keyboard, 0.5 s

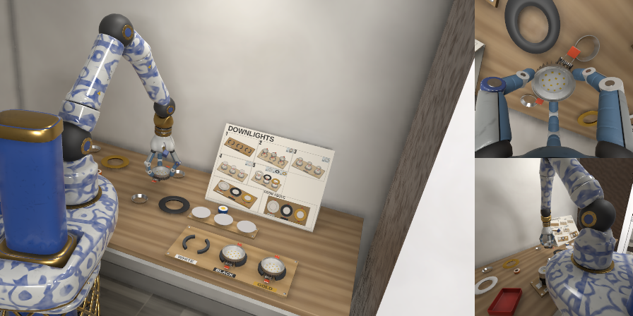R -180 799 1400, 0 100 0, -97 0 26, 66, tips 0 -42 146, 35 20 146, -36 20 146. Base. Camera 899, 6 45 89, 99 -13 0

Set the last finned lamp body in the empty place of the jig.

> d57 r1 s106 e1 x15
